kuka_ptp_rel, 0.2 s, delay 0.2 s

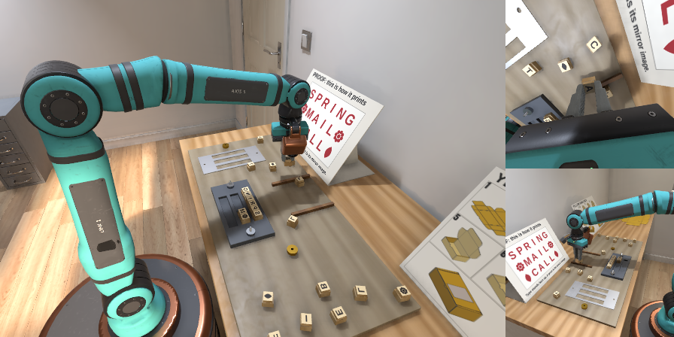R joints -25 0 105 0 75 117, 598 253 910, 0 0 -100, 100 -4 0, 19. Camera 424 -503 1419, 6 81 -58, 100 -9 -2

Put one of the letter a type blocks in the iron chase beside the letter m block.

PTP_REL {A1 3.07, A2 -5.53, A3 5.18, A4 0.22, A5 0.21, A6 -7.08}
GRIP(13.1)
